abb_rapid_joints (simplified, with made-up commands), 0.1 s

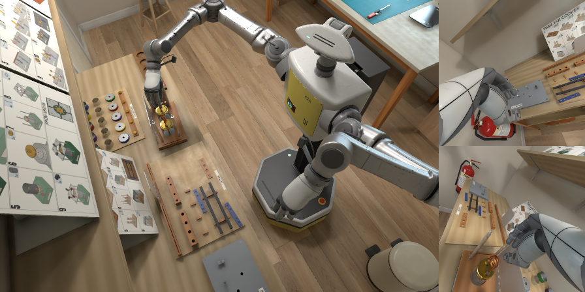R joints 69 89 -64 103 129 -46 -40, 631 -360 1086, 13 19 -97, 52 83 23, 20, tips 16 33 135, 26 69 136, 7 69 135, -11 43 71. L joints 46 115 -8 144 99 -82 75, 426 361 1255, 0 0 -100, -96 -26 0, 35, tips 14 -25 134, 26 -77 136, 7 -77 135, -11 -43 71. Torso joints 725. Base. Camera 659 554 2061, -15 -50 -85, -90 42 -8
T_ROB_R: MoveAbsJ [68.8,89.2,-63.5,103.3,129.1,-45.7,-40.1], v10, fine, tool0;
T_ROB_R: g_MoveTo 19.7;
T_ROB_R: Set_thumb [15.6,32.7,134.5];
T_ROB_R: Set_index [25.6,68.7,135.6];
T_ROB_R: Set_middle [6.7,68.6,135.4];
T_ROB_R: Set_ring [-10.7,43.3,71.1];
T_ROB_L: MoveAbsJ [46.2,114.6,-7.7,144.1,99.5,-81.9,74.9], v10, fine, tool0;
T_ROB_L: g_MoveTo 35.4;
T_ROB_L: Set_thumb [14.4,-25.1,134.3];
T_ROB_L: Set_index [25.8,-76.8,135.7];
T_ROB_L: Set_middle [7.3,-76.7,135.2];
T_ROB_L: Set_ring [-10.7,-43.4,71.2];
Set_torso [725.5];
Set_base [0.0,0.0,0.0];

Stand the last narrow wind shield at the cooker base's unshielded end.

T_ROB_R: MoveAbsJ [73.9,89.1,-72.2,116.8,103.6,-31.2,-6.9], v600, fine, tool0;
T_ROB_R: Set_thumb [16.0,33.4,133.9];
T_ROB_R: Set_index [25.6,68.3,135.6];
T_ROB_R: Set_ring [-10.6,43.3,71.2];
T_ROB_L: MoveAbsJ [46.2,114.5,-7.7,144.0,99.4,-81.9,74.9], v10, fine, tool0;
T_ROB_L: g_MoveTo 35.1;
T_ROB_L: Set_thumb [13.8,-25.1,134.3];
T_ROB_L: Set_index [25.8,-75.9,135.6];
T_ROB_L: Set_ring [-10.6,-43.4,71.3];
Set_base [-0.1,0.1,0.0];
